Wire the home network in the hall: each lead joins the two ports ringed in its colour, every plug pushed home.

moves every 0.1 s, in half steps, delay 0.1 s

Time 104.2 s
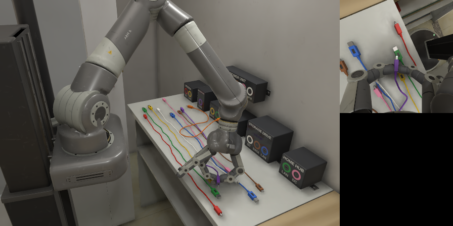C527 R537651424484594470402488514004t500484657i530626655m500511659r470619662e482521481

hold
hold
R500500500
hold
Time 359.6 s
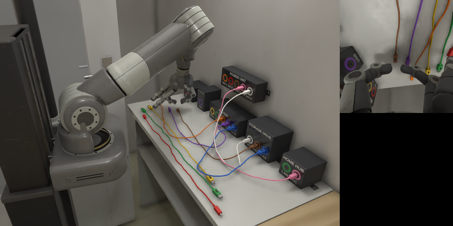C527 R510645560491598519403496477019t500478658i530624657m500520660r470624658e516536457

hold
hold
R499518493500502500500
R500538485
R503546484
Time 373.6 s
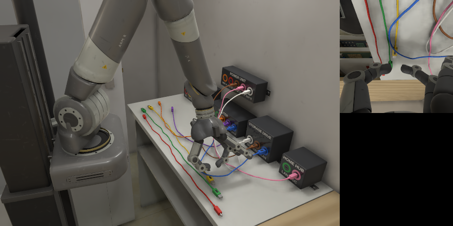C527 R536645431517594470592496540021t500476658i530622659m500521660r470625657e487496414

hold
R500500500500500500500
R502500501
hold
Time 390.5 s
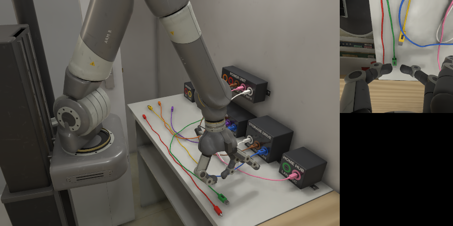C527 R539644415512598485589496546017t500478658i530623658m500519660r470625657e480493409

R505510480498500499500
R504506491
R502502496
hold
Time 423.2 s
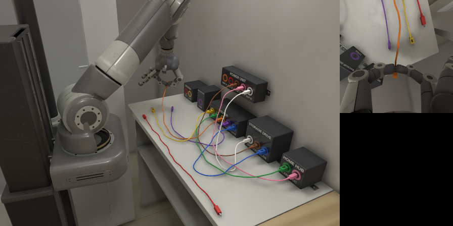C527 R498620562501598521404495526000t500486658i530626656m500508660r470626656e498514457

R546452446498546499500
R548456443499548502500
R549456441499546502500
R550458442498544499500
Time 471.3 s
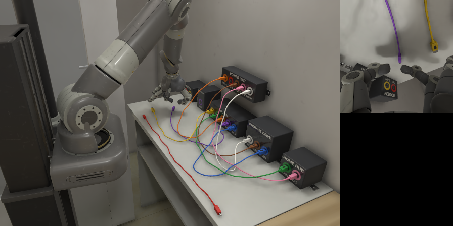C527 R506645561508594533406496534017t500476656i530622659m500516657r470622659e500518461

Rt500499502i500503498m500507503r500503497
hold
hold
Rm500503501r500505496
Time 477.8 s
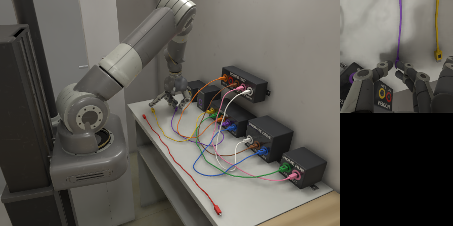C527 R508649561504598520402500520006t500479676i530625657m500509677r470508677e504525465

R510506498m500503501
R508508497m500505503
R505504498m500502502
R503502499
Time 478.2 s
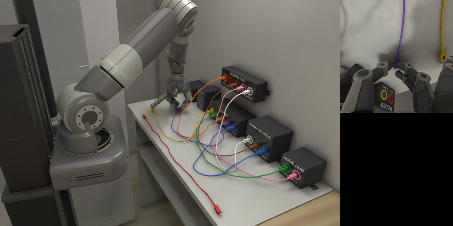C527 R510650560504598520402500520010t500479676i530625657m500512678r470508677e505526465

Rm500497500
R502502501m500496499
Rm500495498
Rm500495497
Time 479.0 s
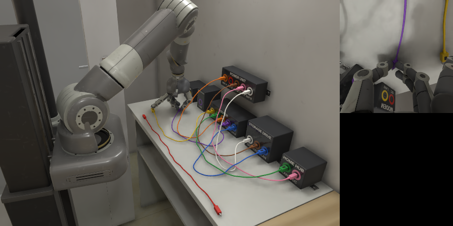C527 R510651560504598520402500520006t500479676i530625657m500509677r470508677e505527465

R494488504493518501500
R490480508488534503500
R487480509490526502500
R488482508
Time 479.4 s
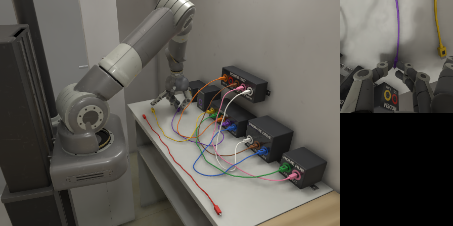C527 R509648561505599514406500535007t500479676i530625657m500510678r470508676e501525469

R494488504
hold
hold
hold
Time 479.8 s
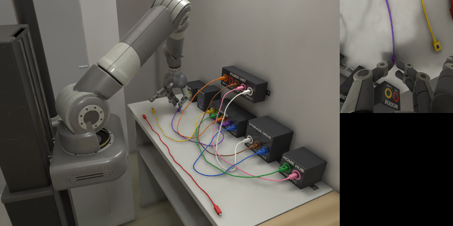C527 R508646562506599513407500537007t500479676i530625657m500510678r470508676e500525469

Rt500510499m500510500
Rt500519495m500509499
Rt500517495m500510500
Ri500502498m500512501
Rm500513501
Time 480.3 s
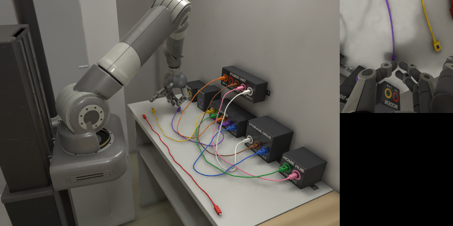C527 R508646562506599513407500537002t500495672i530625657m500520677r470508676e500525469

Rm500511501
hold
Rm500503500
hold
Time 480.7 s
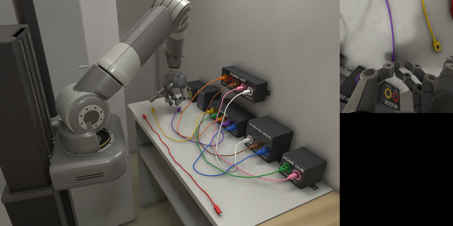C527 R508646562506599513407500537012t500497671i530625657m500532678r470508676e500525469

hold
R500506500500508500500
R501514498500514500500
R500516500500510500500
R500514500
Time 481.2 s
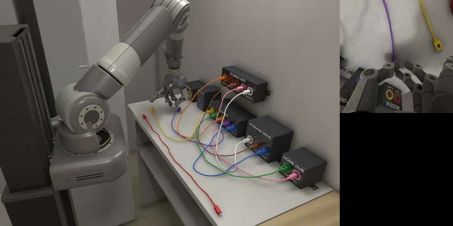C527 R508648562506599513410500543012t500497671i530625657m500533678r470508676e500526471

R500510500
R501508498
hold
hold
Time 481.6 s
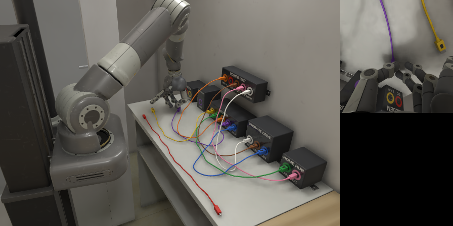C527 R508650562506599513410500543011t500498670i530625657m500533678r470508676e500526471

R503498497
R508498497t500498501
R511498496t500496502
R511498494t500495504
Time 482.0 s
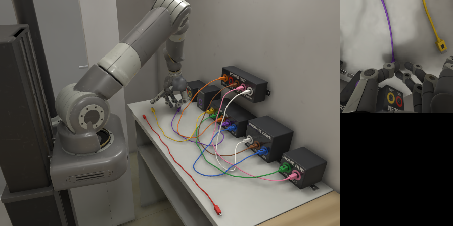C527 R509650561506599513410500543011t500498670i530625657m500533678r470508676e500526471

R511500494t500497502
R509500495t500501499
R509502495t500503498
R511504496t500503498
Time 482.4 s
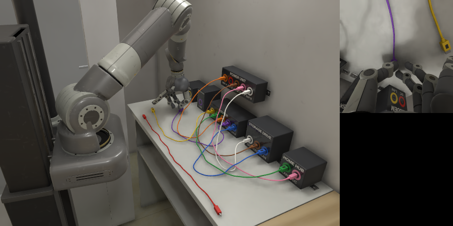C527 R511650560506599513410500543014t500495672i530625657m500533678r470508676e501526469

R511506496
R508506497
R506506496
R505504498
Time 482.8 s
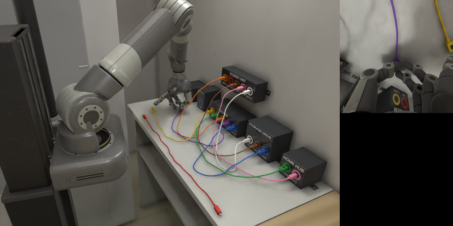C527 R513651560506599513410500543012t500497671i530625657m500533678r470508676e502527469

R505504498
Rt500499500
Rt500497502
Rt500494504
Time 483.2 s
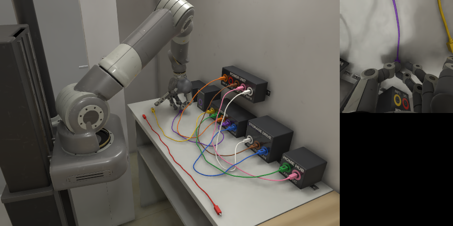C527 R514652559506599513410500543010t500499669i530625657m500533678r470508676e502527469

Rt500491506
Rt500489507
Rt500488506
R501508498t500489505
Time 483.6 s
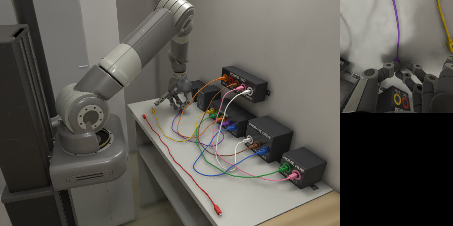C527 R513651559506599513410500543013t500496673i530625657m500533678r470508676e502527469

R503508499499500502500t500490504
R502506501494500504500t500492503
R501506503489500506500t500495501
R499504506485498509500t500501498
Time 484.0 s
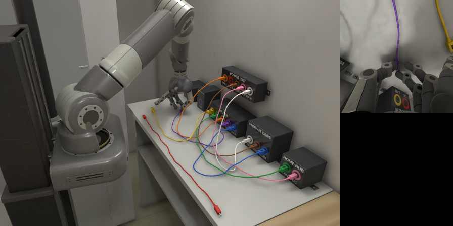C527 R514651559504600508410500543020t500489675i530625657m500533678r470508676e503529471

R499498506483498508500t500508495
R502498505483498508500t500512494
R502498505483498508500t500507497
R502496505481500507500t500503499
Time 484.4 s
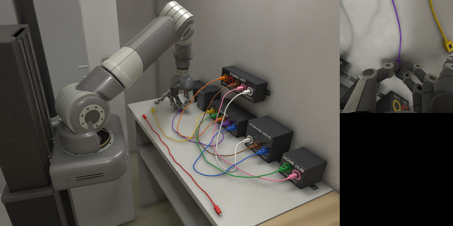C527 R514651560497600496409499542011t500498670i530625657m500533678r470508676e503536477

R502496505481500507500
R502496505481500507500t500499501
R505496504483500508500
R500498504489500504500
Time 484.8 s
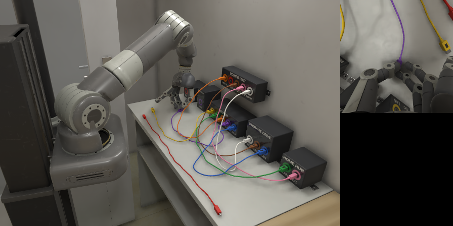C527 R514650561491598482409500542011t500498670i530625657m500533678r470508676e500544485

hold
hold
R501500498500500500500
hold
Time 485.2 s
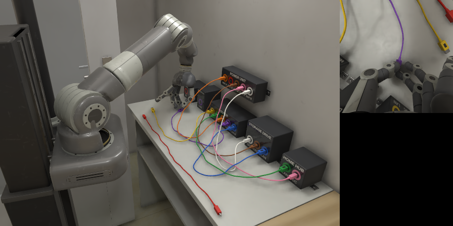C527 R514650561491598480409500542011t500498671i530625657m500533678r470508676e499545486

hold
hold
hold
Rt500485505m500498500
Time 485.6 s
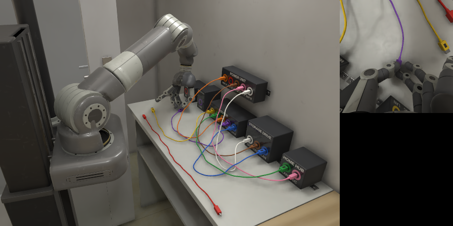C527 R514650561491598480409500542011t500498671i530625657m500533678r470508676e499545486

Rt500482505
hold
Rt500491502
hold
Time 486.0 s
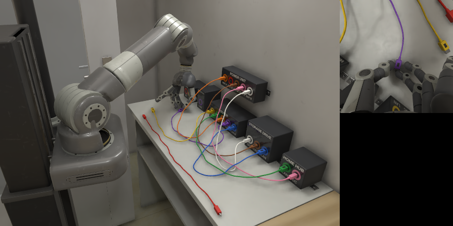C527 R514650561491598480409500542026t500481675i530625657m500531678r470508676e499545486

hold
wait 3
R499502497508504497500
R496504494517510492500
R494504493519514491500
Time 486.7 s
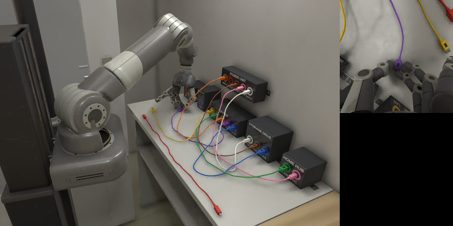C527 R514651561493599485410500544028t500480676i530625657m500531678r470508676e501541482

R494504495520514489500r500501501
R495506496520514489500
R496506494518514489500e506468468
R496506494515510491500r500502501
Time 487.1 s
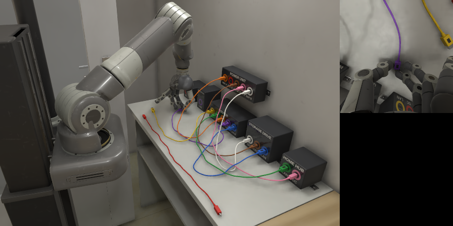C527 R513652560500600500415500553028t500480676i530625657m500531678r470508677e502533475

R497506497512504492500
R497504497509502495500
Rr500503501
Rr500503502
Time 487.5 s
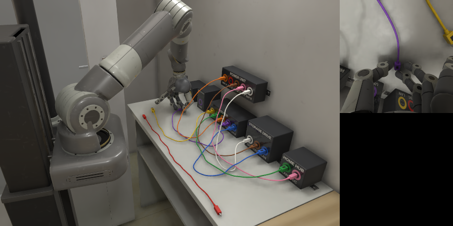C527 R513652560506599508418500557028t500480676i530625657m500531678r470508677e502529472

Rr500503502
hold
hold
Rr500503501
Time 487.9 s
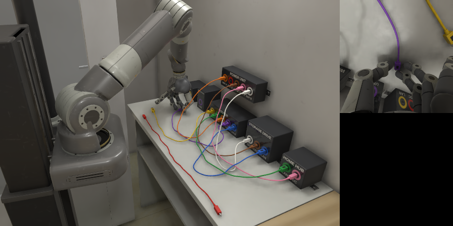C527 R513652560506599509418500557028t500480676i530625657m500531678r470508677e502529472

R500504500501500498500
R498504499506500496500r500503500
R497504497507498494500
R497504497507498494500
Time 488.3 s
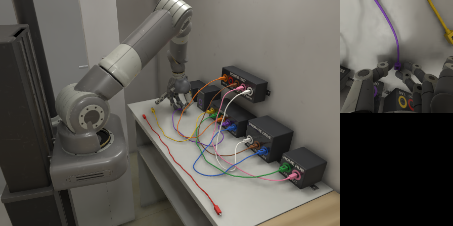C527 R513653560508599512418500557028t500480676i530625657m500531678r470509677e501527471

R498504499505500498500r500501500
Rt500499501r500500501
R500504500500500500500r500498500
Rr500497500
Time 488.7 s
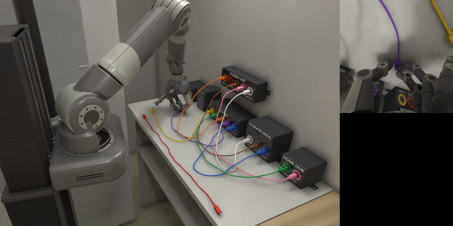C527 R512653560510598515418500557028t500479676i530625657m500531678r470510677e500526470

Rr500496500
Rr500498500
Rr500501500
R502504501499500502500
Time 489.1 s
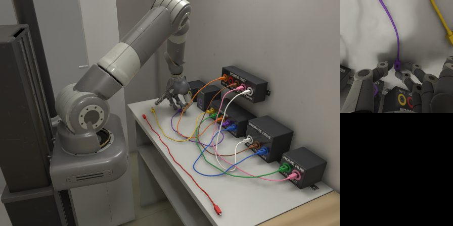C527 R512653560510598515417500556028t500479676i530625657m500531678r470507677e500526470

R504504502496502505500
R504504502493504506500t500499500
R503504503493504506500
Rt500499499
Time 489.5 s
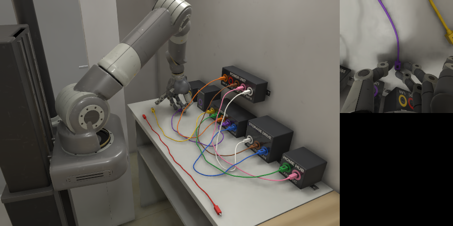C527 R513653560508599511418500558028t500479676i530625657m500531678r470508676e501528472

R502504501497500501500
Rr500502501
R501504498499500502500
Rt500500501r500503501
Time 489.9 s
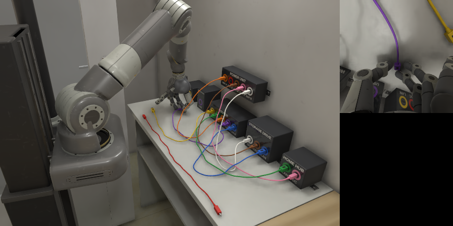C527 R513653560507599510419500558028t500479675i530625657m500531678r470508676e501529472

Rr500503502
Rt500519497m500489501r500504502
Rt500520496
Rt500521495m500489500r500503502
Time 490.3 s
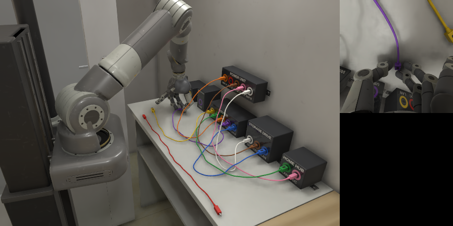C527 R513653560507599510419499558017t500487675i530625657m500527679r470509677e501528472

Rt500522492m500487499
Rt500522490m500486498r500499500
Rr500497499
Rt500515490m500487498r500494497
